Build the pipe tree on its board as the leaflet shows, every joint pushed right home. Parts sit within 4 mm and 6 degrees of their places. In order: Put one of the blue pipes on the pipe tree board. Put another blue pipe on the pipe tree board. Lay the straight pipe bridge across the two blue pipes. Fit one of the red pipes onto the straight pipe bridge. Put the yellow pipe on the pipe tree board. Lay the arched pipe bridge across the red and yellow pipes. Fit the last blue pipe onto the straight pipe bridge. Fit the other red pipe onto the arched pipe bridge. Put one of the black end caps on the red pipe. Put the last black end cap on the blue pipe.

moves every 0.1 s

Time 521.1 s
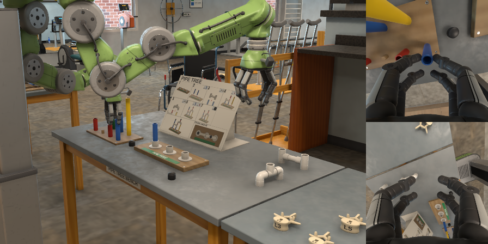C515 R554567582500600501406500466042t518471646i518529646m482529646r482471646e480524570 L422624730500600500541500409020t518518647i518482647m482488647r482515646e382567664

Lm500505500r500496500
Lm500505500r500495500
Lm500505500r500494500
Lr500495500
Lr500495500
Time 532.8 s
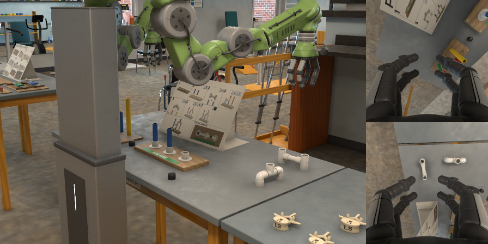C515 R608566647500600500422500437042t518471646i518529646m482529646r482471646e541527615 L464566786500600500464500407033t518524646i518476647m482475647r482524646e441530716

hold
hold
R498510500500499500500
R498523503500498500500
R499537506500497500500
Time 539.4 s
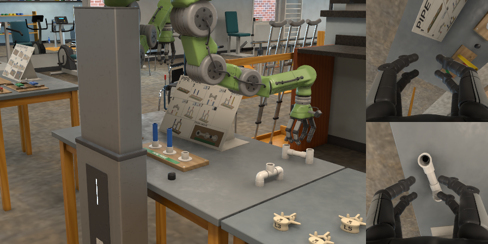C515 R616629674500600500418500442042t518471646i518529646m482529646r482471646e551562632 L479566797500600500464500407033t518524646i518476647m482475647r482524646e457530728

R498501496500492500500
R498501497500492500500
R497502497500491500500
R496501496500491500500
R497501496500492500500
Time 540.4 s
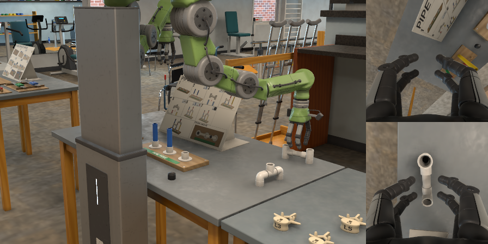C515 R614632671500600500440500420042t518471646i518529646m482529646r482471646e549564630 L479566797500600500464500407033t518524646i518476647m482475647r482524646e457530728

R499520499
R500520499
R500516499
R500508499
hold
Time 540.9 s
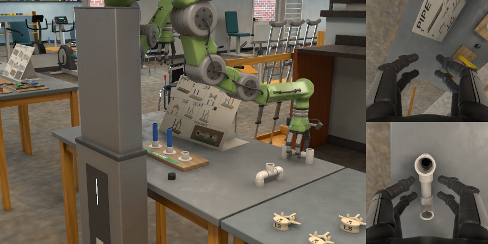C515 R614641671500600500441500419042t518471646i518529646m482529646r482471646e550566630 L479566797500600500464500407033t518524646i518476647m482475647r482524646e457530728

R499499498
hold
Rt500502500i500498500m500498500r500502500
Rt500504500i500496500m500496500r500504500
Rt500504500i500496500m500496500r500504500
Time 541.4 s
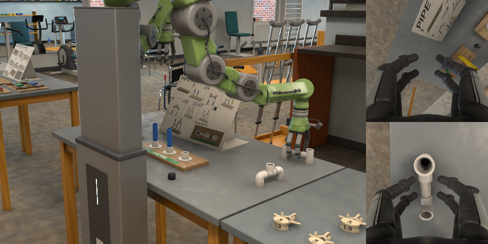C515 R614641671500600500441500419039t518473646i518528646m482528646r482472646e549566630 L479566797500600500464500407033t518524646i518476647m482475647r482524646e457530728

Rt500504500i500496500m500496500r500504500
Rt500504500i500496500m500496500r500504500
Rt500504500i500496500m500496500r500504500
Rt500504500i500496500m500496500r500504500
Rt500504500i500496500m500496500r500504500
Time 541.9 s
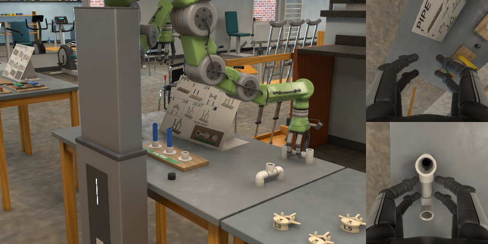C515 R614641671500600500441500419027t518479646i518522646m482522646r482478646e549566630 L479566797500600500464500407033t518524646i518476647m482475647r482524646e457530728

Rt500504500i500496500m500496500r500504500
Rt500502500i500501500m500496500r500504500
Rt500503499i500495499m500495499r500505499
R499500499t500513495i500481493m500482493r500519493
Rt500521490i500468485m500470485r500530485
Rt500524489i500465482m500466482r500534482
R499498499t500523489
R499489500i500467483
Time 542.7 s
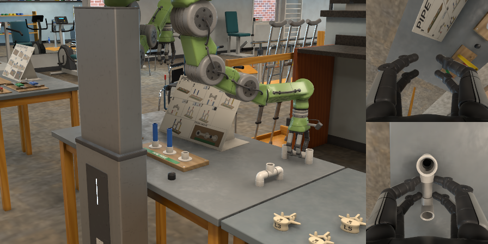C515 R614641671500600500441500419020t518483646i518519646m482518646r482482646e549566630 L479566797500600500464500407033t518524646i518476647m482475647r482524646e457530728

R497479501m500468483
R490470507
R481465513500501500500
R476461517
R474461519
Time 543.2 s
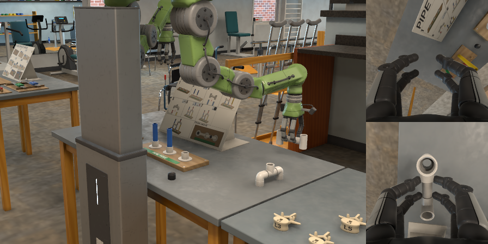C515 R607625677501600500440501420020t518483646i518519646m482518646r482482646e544564630 L479566797500600500464500407033t518524646i518476647m482475647r482524646e457530728

R474461520500501501500
R473461520
R473461521499501501500
R474461520
R474462520500501501500
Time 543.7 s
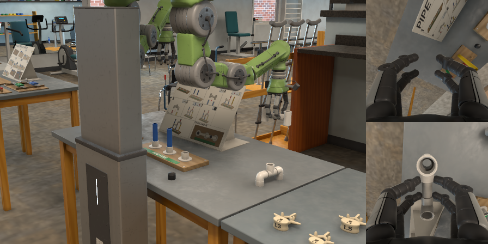C515 R594606687501600500439501421020t518483646i518519646m482518646r482482646e538557635 L479566797500600500464500407033t518524646i518476647m482475647r482524646e457530728

R474464519500502501500
R477468516500505501500
R482474513500507501500
R488482509500506501500
R492488505500504500500
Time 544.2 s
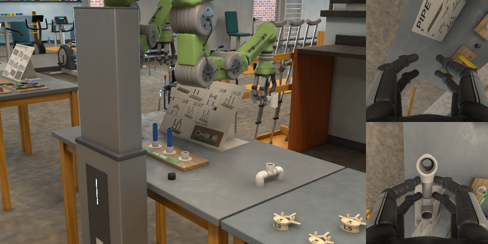C515 R582589697500600500432500426020t518483646i518519646m482518646r482482646e536549639 L479566797500600500464500407033t518524646i518476647m482475647r482524646e457530728

R496493501
hold
R500500498500500501500
hold
Re500495500 Le501501501
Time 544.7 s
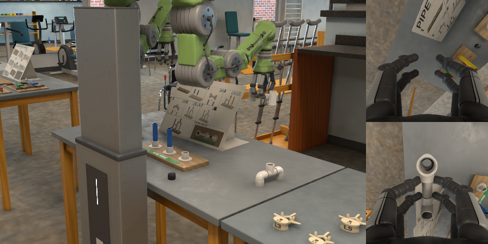C515 R581587698500600500431500428020t518483646i518519646m482518646r482482646e535548640 L479566797500600500464500407033t518524646i518476647m482475647r482524646e457530728

hold
hold
hold
B494502500
B484506500
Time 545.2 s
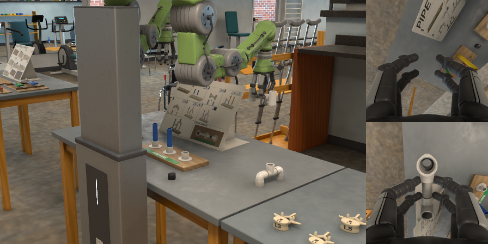C515 R581588698500600500431500428020t518483646i518519646m482518646r482482646e534547639 L479566797500600500464500407033t518524646i518476647m482475647r482524646e456530728

B472510500
B461514500
B452517500
B446519501
R497498499 B442520501
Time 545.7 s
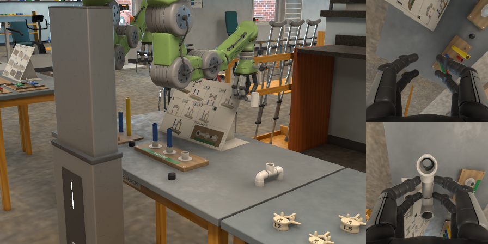C515 R558587688500600500431500427020t518483646i518519646m482518646r482482646e512547630 L456566788500600500464500407033t518524646i518476647m482475647r482524646e434530718

B440521500
B441521500
B444520501
B450517501
B457515500
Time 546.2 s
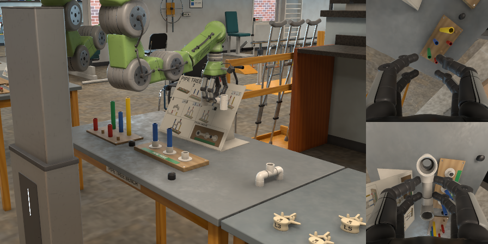C515 R527587677500600500431500427020t518483646i518519646m482518646r482482646e482547618 L425566776500600500464500407033t518524646i518476647m482475647r482524646e404530707

B467512500
B477508500
B489503500
hold
hold
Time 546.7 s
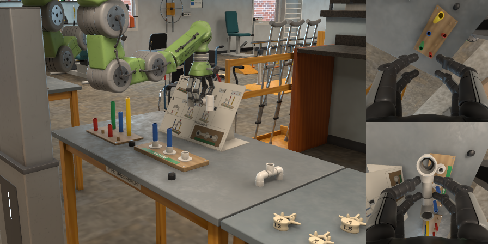C515 R517587672500600500431500427020t518483646i518519646m482518646r482482646e472547614 L415566771500600500464500407033t518524646i518476647m482475647r482524646e394530703

hold
hold
hold
hold
hold
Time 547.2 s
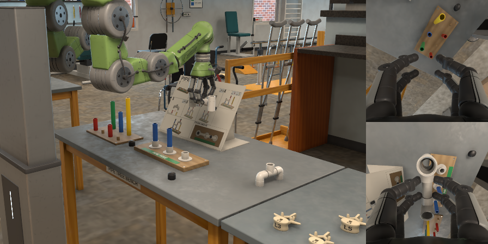C515 R517587672500600500431500427020t518483646i518519646m482518646r482482646e472547614 L415566772500600500464500407033t518524646i518476647m482475647r482524646e394530702

hold
hold
R495501505500502500500
R485502511500504500500
R474503517500505500500
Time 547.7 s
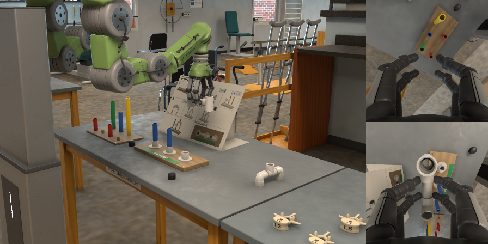C515 R515588675500600500429500429020t518483646i518519646m482518646r482482646e471547615 L416566772500600500464500407033t518524646i518476647m482475647r482524646e394530703

R468504522501505500500
R465505526501504500500 L498499498
R464507527500503500500
R465508527500502501500
R468508525501502501500
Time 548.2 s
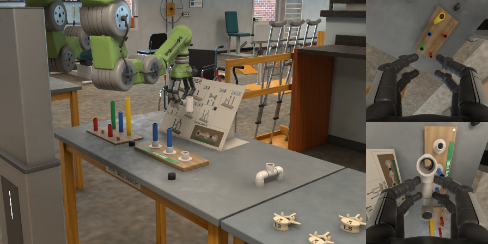C515 R498591688500600499425500434020t518483646i518519646m482518646r482482646e465551623 L415566772500600500464500407033t518524646i518476647m482475647r482524646e394530703

R473508521501502500500
R478508515
R486506509501501500500
R492506504
R496503501
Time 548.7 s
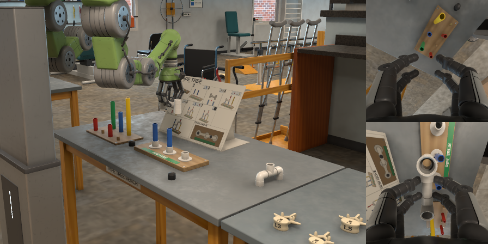C515 R486596698500600500423500437020t518483646i518519646m482518646r482482646e461553628 L415566772500600500464500407033t518524646i518476647m482475647r482524646e394530702

hold
hold
hold
hold
R494504493
R488509488
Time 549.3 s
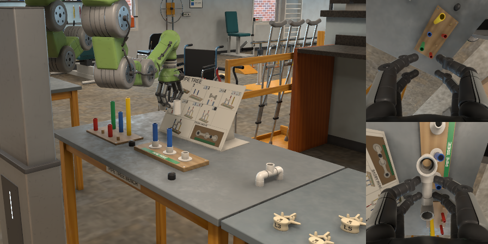C515 R485598698500600500423500437020t518483646i518519646m482518646r482482646e460554627 L415566772500600500464500407033t518524646i518476647m482475647r482524646e394530702

R486513486
R486515487500499500500
R488518489
R492518491
R496515495
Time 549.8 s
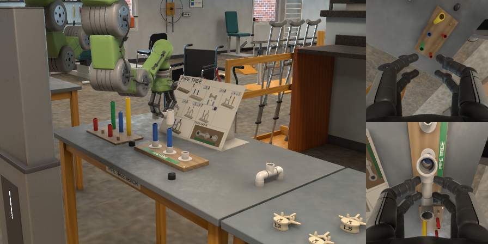C515 R478607692500600500423500436020t518483646i518519646m482518646r482482646e456562620 L415566772500600500464500407033t518524646i518476647m482475647r482524646e394530703

R499511497
R499508498
R500507498
R500507499
R500508499
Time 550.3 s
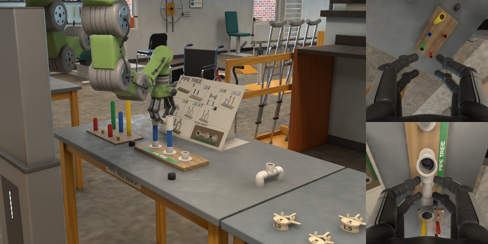C515 R478612692500600500423500436020t518483646i518519646m482518646r482482646e456565619 L415566772500600500464500407033t518524646i518476647m482475647r482524646e394530703

R500511498
R500511498
R500507498
hold
hold
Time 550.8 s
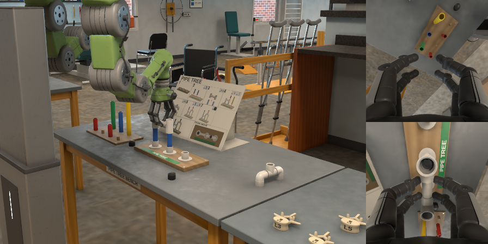C515 R478615692500600500423500436020t518483646i518519646m482518646r482482646e456566619 L415566772500600500464500407033t518524646i518476647m482475647r482524646e394530703

R500505498
Rt500517493i500474488m500475489r500526488 L500501499
R500504498t500506498i500490497m500491497r500509497 L495510499
R500503497t500499500i500500501m500501500r500499500 L490521499e495514498
Rt500499500i500501500m500501500r500499500 L484533500e492518494
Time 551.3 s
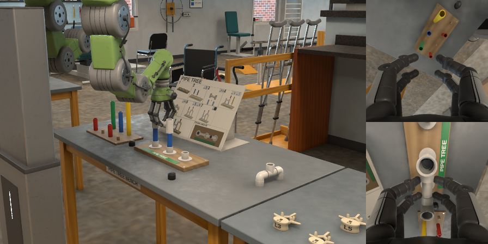C515 R478615692500600500423500436022t518482646i518520646m482519646r482481646e456566619 L413571772500600500465500407033t518524646i518476647m482475647r482524646e393534702

R499502498t500498500i500501500m500501500r500499500 L480542501
Rt500498500i500502500m500502500r500498500 L477547502
R500500498t500497500i500502500m500502500r500498500 L477548502
Rm500502500r500498500 L477549501
R500496498r500498500 L477549500
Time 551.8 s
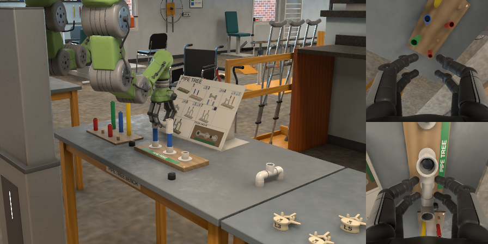C515 R478616692500600500423500436029t518478646i518523646m482522646r482478646e456567619 L401597774500600499464499407032t518524646i518476647m482475647r482524646e387550700

R500488498t500499500i500501500m500502500 L477549500
R500479498t500499500i500501500r500498500 L478548500
R500474498t500498500i500501500 L481541500
R501473497500502500500 L485534500
R508477490500507500500 L491524500
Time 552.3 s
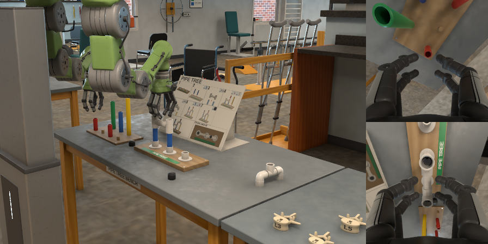C515 R478605692500600501422500437032t518476646i518524646m482524646r482476646e456562619 L390621775500600499464499407032t518524646i518476647m482475647r482524646e383562698

R517481482499512500500 L495516499
R527483473499514501500e508487486 L498507498e500504500
R534484465500514501500
R536485462500513500500
R536486462499512500500
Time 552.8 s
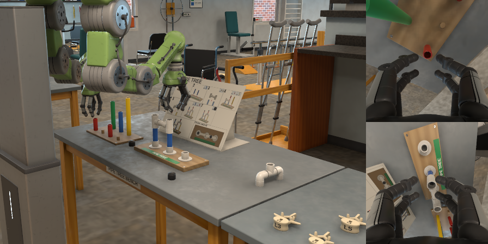C515 R493596677500600501410500457032t518475646i518524646m482524646r482476646e460557611 L389626774500600499464499407032t518524646i518476647m482475647r482524646e382564698

R537486463499511500500
R537488463499511500500
R537488463499511500500
R537488462499511499500
R537489461499511499500
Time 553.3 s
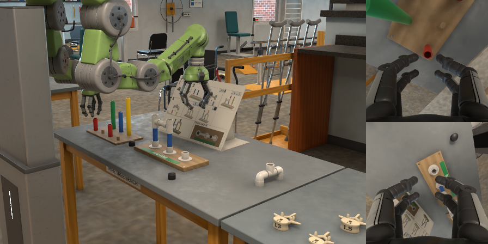C515 R513589657500600501403500477032t518475646i518524646m482524646r482476646e465552602 L389626775500600500464500407032t518524646i518476647m482475647r482524646e382564698

R538489462499511500500
R538488462499513500500
R537488463500514500500
R537488462500514499500
R537487462499515499500
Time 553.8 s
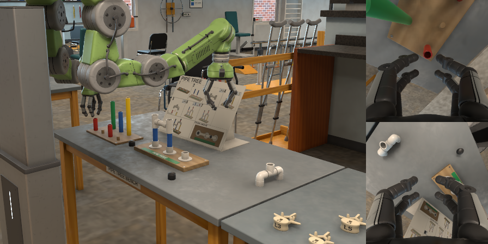C515 R534583637499600501400499502032t518475646i518524646m482524646r482476646e473547597 L389626775500600500464500407032t518524646i518476647m482475647r482524646e382564698

R535486462499516499500 L500499499
R534485461500517499500
R533484461500516500500
R532483461499515500500
R531483461499513499500
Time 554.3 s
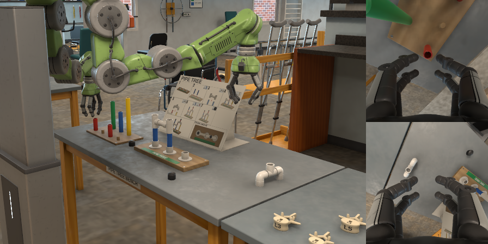C515 R553575616499600500405499532032t518475646i518524646m482524646r482476646e485539592 L389626775500600500464500407032t518524646i518476647m482475647r482524646e382564698

R529482461500512499500
R524484466500510499500
R519486472499507499500
R513490480499505499500
R508493487500503499500
